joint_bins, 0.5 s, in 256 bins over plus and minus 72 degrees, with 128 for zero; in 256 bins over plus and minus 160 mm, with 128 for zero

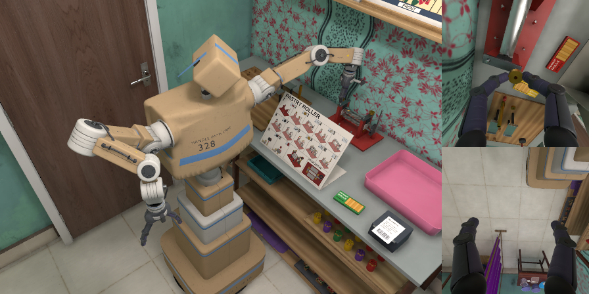R joints -13 134 16 133 -56 27 64, 273 -383 229, 0 0 -100, 0 100 0, 126, tips 0 -74 146, 0 74 147. L joints -13 111 -42 43 -61 54 164, 110 787 183, 0 0 -100, 37 -93 0, 20, tips 0 19 146, 0 -18 146. Torso joints 504. Base. Camera 996 -641 1345, -58 42 -69, 60 80 -2

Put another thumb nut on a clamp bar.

128 128 128 128 128 128 128 255 128 128 128 128 128 128 127 126 131 127 127 126 127 12 128 128 128 128 128 128 128 128 128 128
